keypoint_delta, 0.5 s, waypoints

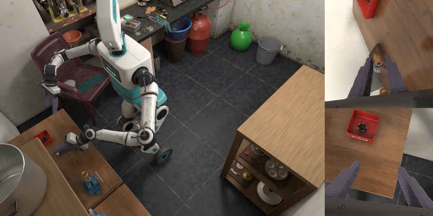R -756 1063 865, -30 89 -35, -76 0 65, 82. L -650 1115 584, -88 44 -19, 45 89 3, 26. Base. Camera 2040, -4 79 62, 100 5 0

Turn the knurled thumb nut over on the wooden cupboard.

R500500501500501499501501500 L499503496498487487519545518 B500500500
